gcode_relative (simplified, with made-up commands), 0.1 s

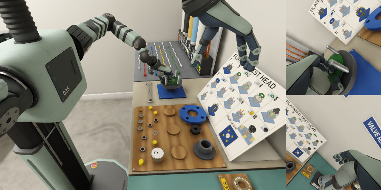R 538 -96 428, 0 0 -100, 100 0 0, 81, tips 13 -10 103, 18 89 104, 3 90 105, -11 90 102. L 451 413 74, 11 5 -99, -96 -25 -12, 9, tips 14 -24 90, 15 -53 92, 5 -38 53, -8 -36 47. Base. Camera 425 -406 573, -12 80 -59, 99 11 -6

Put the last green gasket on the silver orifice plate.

T2 G91 G1 X-0.4 Y-0.1 Z-0.1 A0.0 B0.0 C0.0 S0.0
